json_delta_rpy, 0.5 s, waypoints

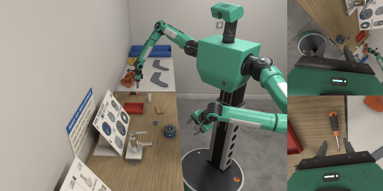R 249 -734 955, 3 -8 -100, -64 -77 4, 55. L 517 147 1131, 0 -57 -82, 1 -82 57, 61. Base. Camera 1274 736 1899, -51 -69 -51, -79 61 -4

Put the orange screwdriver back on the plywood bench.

{"right": {"position": {"x": -12.3, "y": 36.9, "z": 39.4}, "rotation": {"roll": -3.8, "pitch": -1.4, "yaw": 0.1}}, "left": {"position": {"x": 0.4, "y": 0.5, "z": -0.2}}}
